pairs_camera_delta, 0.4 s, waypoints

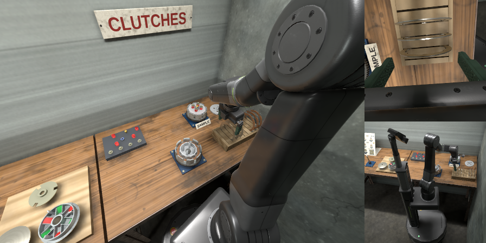R 232 15 679, 15 64 76, 48 62 -62, 110. Base. Head 50 45. Camera 1476, 0 -71 -71

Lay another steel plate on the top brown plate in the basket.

position x=+1 y=+39 z=+39 rotation rx=-0.4 ry=+0.0 rz=+0.0
